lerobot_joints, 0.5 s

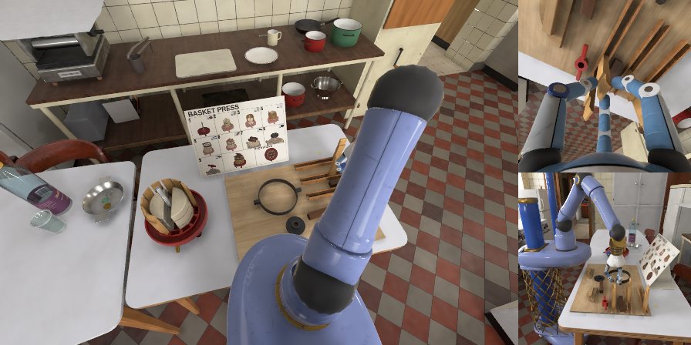R joints 38 37 -4 103 4 41 -44, 415 -307 153, 0 0 -100, 100 -1 0, 25, tips 0 -20 147, 18 11 146, -18 10 147. Torso joints 578. Base. Head -13 54. Camera 11 135 832, 57 -13 -81, -22 -97 0
{"j1.pos": 37.6, "j2.pos": 36.8, "j3.pos": -4.3, "j4.pos": 102.6, "j5.pos": 4.1, "j6.pos": 40.6, "j7.pos": -43.9, "grip.pos": 17, "thumb_x.pos": 0.0, "thumb_y.pos": -20.0, "thumb_z.pos": 146.9, "index_x.pos": 17.7, "index_y.pos": 10.6, "index_z.pos": 146.5, "middle_x.pos": -17.7, "middle_y.pos": 10.2, "middle_z.pos": 146.7, "t1.pos": 577.6, "forward.pos": 0.0, "left.pos": 0.0, "turn_left.pos": 0.0, "pan.pos": -12.9, "tilt.pos": 54.3}

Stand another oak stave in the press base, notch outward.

{"j1.pos": 37.6, "j2.pos": 36.8, "j3.pos": -4.3, "j4.pos": 102.6, "j5.pos": 4.1, "j6.pos": 40.6, "j7.pos": -43.9, "grip.pos": 0, "thumb_x.pos": 0.0, "thumb_y.pos": -14.8, "thumb_z.pos": 146.3, "index_x.pos": 13.5, "index_y.pos": 8.3, "index_z.pos": 146.7, "middle_x.pos": -9.4, "middle_y.pos": 5.5, "middle_z.pos": 146.9, "t1.pos": 577.6, "forward.pos": 0.1, "left.pos": -0.1, "turn_left.pos": 0.0, "pan.pos": -12.9, "tilt.pos": 54.3}
